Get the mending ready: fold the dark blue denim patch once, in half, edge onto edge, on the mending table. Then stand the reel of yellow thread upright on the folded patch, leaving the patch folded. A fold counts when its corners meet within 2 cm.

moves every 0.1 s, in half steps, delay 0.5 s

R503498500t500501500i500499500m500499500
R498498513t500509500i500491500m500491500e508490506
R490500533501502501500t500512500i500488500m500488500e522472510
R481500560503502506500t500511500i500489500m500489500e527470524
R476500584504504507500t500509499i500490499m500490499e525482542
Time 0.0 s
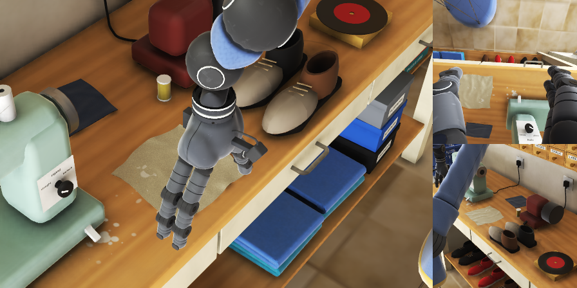C545 R503712431500600500437500422152t500408677i515590678m485590678e561603523

R471500599504504507500t500507500i500489500m500489500e522492555
R469502606505504506500t500506500i500489500m500489500
R466502606505504506500t500506500i500489500m500489500
R466502600505504506500t500507500i500489500m500489500
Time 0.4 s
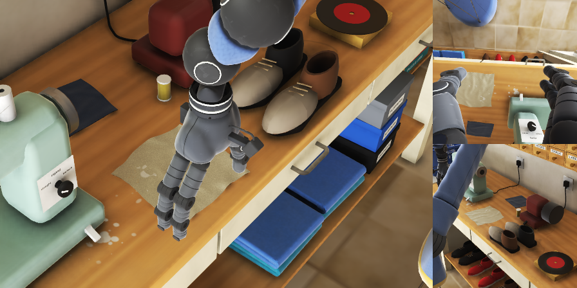C545 R502713436500600500437500422139t500418677i515580679m485580679e563600523

R463502600505504509500t500507500i500489500m500489500e520500546
R460504603507504507500t500508500i500489500m500489500e519500542
R456506598507504507500t500508500i500489500m500489500e514504536
R452506597507504507500t500509500i500488500m500488500e508508533
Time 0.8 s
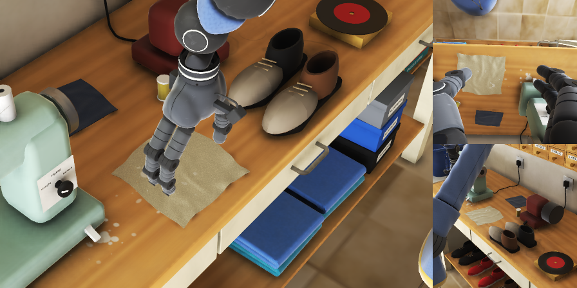C545 R495713457495600503435499424118t500427677i515568678m485568678e568597533

R448508595507504507500t500509500i500488500m500488500e504512529
R444508593505504509500t500509500i500488500m500488500e501514526
R443512589505504509500t500509500i500488500m500488500e497516521
R439512587505504509500t500510500i500488500m500488500e489526521
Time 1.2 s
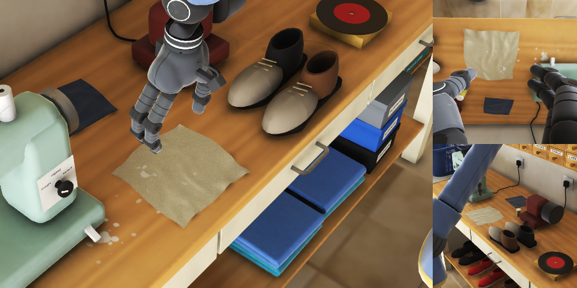C545 R488714476491599506433499426099t500434677i515556678m485556678e573597543

R436512584507504507500t500511500i500494500m500494500e480540523
R432514583507504507500t500512500i500494500m500494500e478542517
R429516583505504509500t500512500e478536509
R429514580505504509500i500499500m500499500e479530500
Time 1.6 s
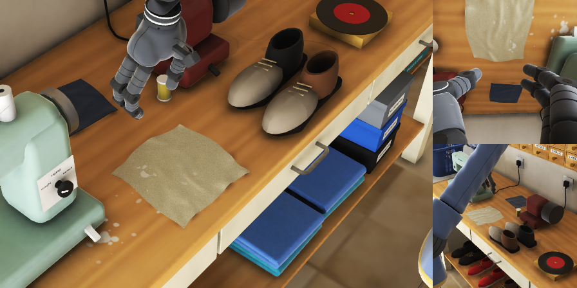C545 R475717499486598510431498428072t500446677i515541678m485541678e574599550

R434518576507506510500t500507498i500493498m500493498
R438526569507506510500t500504500i500499500m500499500
R447534558504504504500t500507498i500494499m500494499
R458540546499502499500t500514497i500491498m500491498
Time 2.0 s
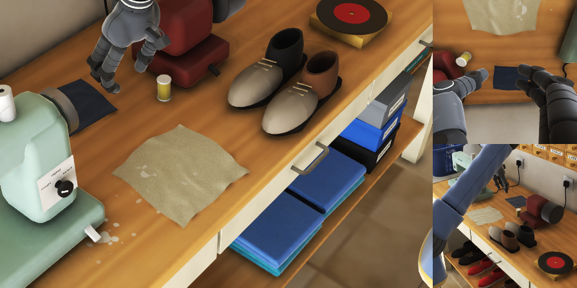C545 R461720518482597514429497430050t500459677i515532678m485532678e572605554

R467546538495500494500t500501500i500502500m500502500e466550493
R474552531492500491500
R480552523491500490500
R488550516491500490500
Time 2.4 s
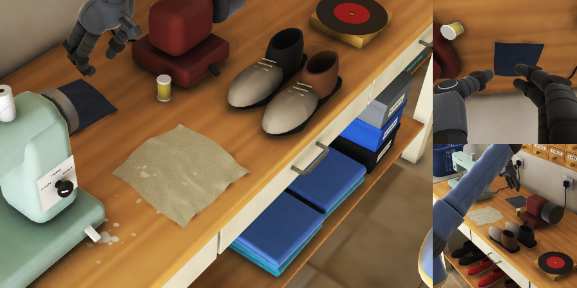C545 R449724532478596517427495432038t500467676i515528677m485528677e568612555

R494536511496500493500
hold
R502500496500500500500
hold
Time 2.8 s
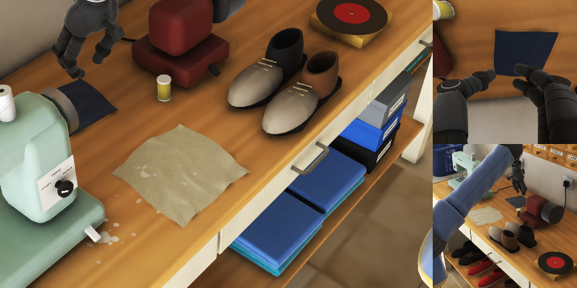C545 R441736542483598513426496433034t500471676i515528677m485528677e561621554

hold
R500506494497500497500
R502518490492500491500
R504530486489500485500
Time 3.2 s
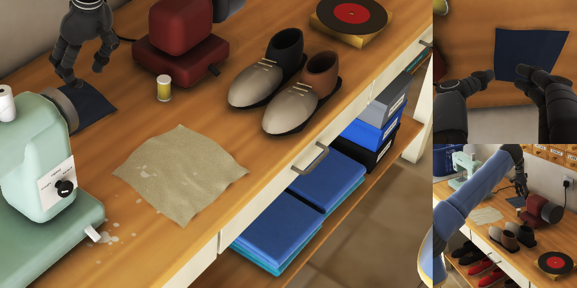C545 R440742544488599510426498433037t500469676i515529678m485529678e557629553

R504536486488500484500
R504532486491500487500
R503520492
R503514495497500497500
